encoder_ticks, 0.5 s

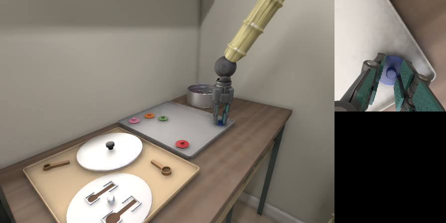R joints 152 4 -2 123 -6 -29 75, 610 -259 33, 0 0 -100, -96 -29 0, 25. Torso joints 479. Base. Camera 547 555 408, 34 -85 -40, -93 -36 -1
3776,2096,2027,3446,1975,1716,2904,25,479,0,0,2048

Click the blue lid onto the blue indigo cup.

3777,2097,2027,3447,1974,1716,2904,0,479,0,0,2048
